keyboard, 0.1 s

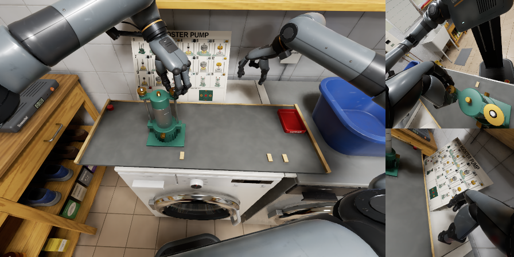R 228 381 559, 1 100 0, -74 1 68, 67, tips 16 5 124, 27 88 125, 6 89 125, -13 41 67. L -56 306 388, 0 100 -1, -79 0 62, 18, tips 17 -29 123, 25 -63 125, 6 -63 125, -13 -42 57. Base. Head -12 52. Camera 546, 0 78 62, 100 0 0

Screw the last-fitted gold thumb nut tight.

L> thumb -2 18 6 index 1 -11 3 middle 0 -10 4
